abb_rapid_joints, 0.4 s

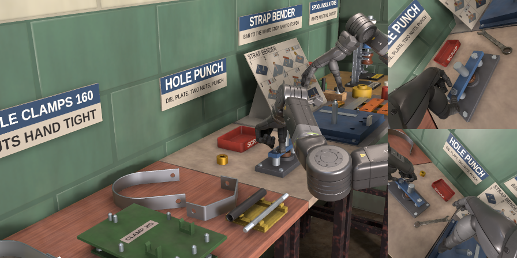R joints 116 58 -71 120 -98 97 -120, 452 -225 205, 0 0 -100, 100 0 0, 96, tips 15 -12 123, 21 106 124, 4 106 125, -13 107 122, -28 104 102. L joints 88 26 -67 95 68 -74 21, 554 9 60, 0 0 -100, -71 70 0, 13, tips 17 -27 107, 17 -66 108, 6 -43 74, -10 -40 66, -21 -39 59. Torso joints 190. Base. Camera 247 1334 606, 37 -87 -33, -92 -38 -4
T_ROB_R: MoveAbsJ [115.5,57.8,-70.6,120.5,-98.1,97.1,-119.6], vmax, fine, tool0;
T_ROB_R: g_MoveTo 96.0;
T_ROB_R: Set_thumb [14.9,-12.0,123.1];
T_ROB_R: Set_index [21.1,105.6,124.2];
T_ROB_R: Set_middle [3.9,106.3,125.3];
T_ROB_R: Set_ring [-12.6,106.7,121.6];
T_ROB_R: Set_little [-28.2,104.3,102.2];
T_ROB_L: MoveAbsJ [88.0,25.7,-67.3,94.8,68.3,-73.7,21.1], vmax, fine, tool0;
T_ROB_L: g_MoveTo 12.6;
T_ROB_L: Set_thumb [16.9,-27.2,106.6];
T_ROB_L: Set_index [17.3,-66.2,108.1];
T_ROB_L: Set_middle [6.4,-43.4,74.3];
T_ROB_L: Set_ring [-10.0,-40.3,66.3];
T_ROB_L: Set_little [-21.2,-39.3,59.5];
Set_torso [190.5];
Set_base [0.0,0.0,0.0];

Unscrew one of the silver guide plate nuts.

T_ROB_L: MoveAbsJ [87.5,25.9,-67.5,95.1,68.0,-73.4,21.2], vmax, fine, tool0;
T_ROB_L: g_MoveTo 12.5;
T_ROB_L: Set_thumb [16.9,-27.0,106.7];
T_ROB_L: Set_index [16.7,-66.8,107.9];
T_ROB_L: Set_middle [6.4,-43.5,74.4];
T_ROB_L: Set_ring [-10.0,-40.3,66.4];
T_ROB_L: Set_little [-20.6,-38.8,59.6];
